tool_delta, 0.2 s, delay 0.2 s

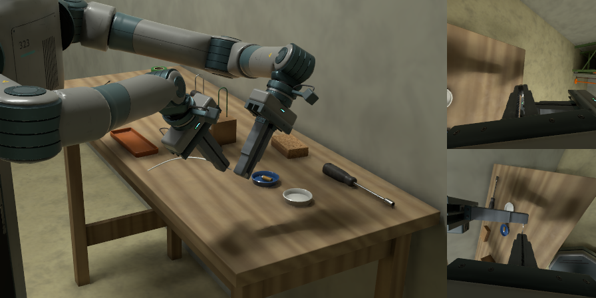R 4 575 1284, 44 78 44, -55 62 -56, 2. L 51 578 1253, -42 80 -43, -55 -61 -57, 11. Camera 708, 1 39 92, 100 -2 0

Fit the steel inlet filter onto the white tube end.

R500500500500500500498 L494500499500500500489
